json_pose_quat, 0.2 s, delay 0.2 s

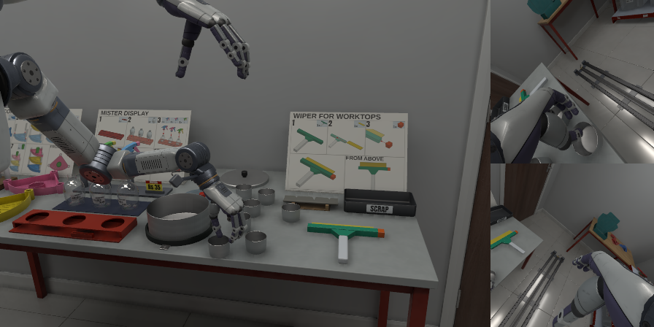R 582 113 508, 0 0 -100, 100 0 0, 96, tips 15 -12 123, 21 106 124, 4 106 125, -13 107 122, -28 104 102. L 537 307 66, -4 1 -100, -96 28 4, 25, tips 15 -27 124, 24 -67 125, 6 -67 125, -10 -40 66, -21 -39 60. Base. Camera 788 -594 583, -20 92 -33, 98 20 -4
{"right": {"position": [0.582, 0.113, 0.508], "rotation": [0.000, 0.707, 0.707, 0.000], "gripper": 0.096, "thumb": [0.015, -0.012, 0.123], "index": [0.021, 0.106, 0.124], "middle": [0.004, 0.106, 0.125], "ring": [-0.013, 0.107, 0.122], "little": [-0.028, 0.104, 0.102]}, "left": {"position": [0.537, 0.307, 0.066], "rotation": [0.010, 0.598, -0.801, -0.016], "gripper": 0.025, "thumb": [0.015, -0.027, 0.124], "index": [0.024, -0.067, 0.125], "middle": [0.006, -0.067, 0.125], "ring": [-0.010, -0.040, 0.066], "little": [-0.021, -0.039, 0.060]}, "base": [0.000, 0.000, 0.000]}

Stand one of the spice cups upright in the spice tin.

{"left": {"position": [0.538, 0.308, 0.047], "gripper": 0.014, "thumb": [0.015, -0.032, 0.124], "index": [0.024, -0.062, 0.125], "middle": [0.006, -0.062, 0.125]}}
